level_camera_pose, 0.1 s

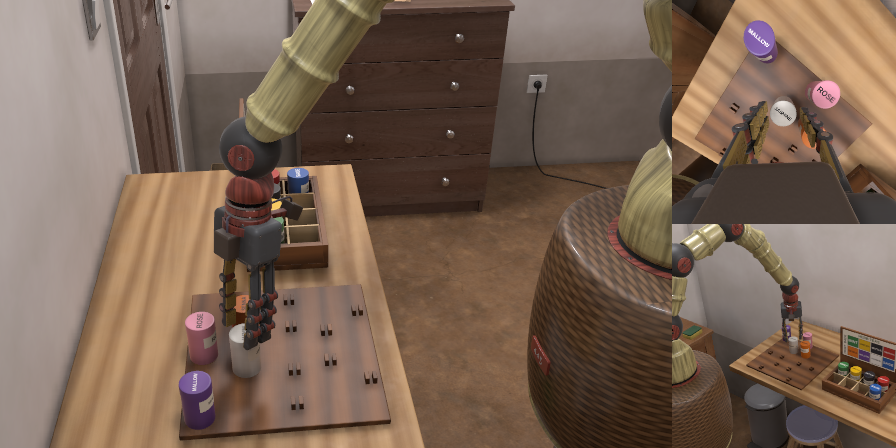R -135 708 830, -9 99 -10, -72 0 69, 52. Base. Camera 809, 0 54 84, 100 0 0
R466677458491599490428500569052 B500500500

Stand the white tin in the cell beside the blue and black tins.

R466680458491599489427501569042
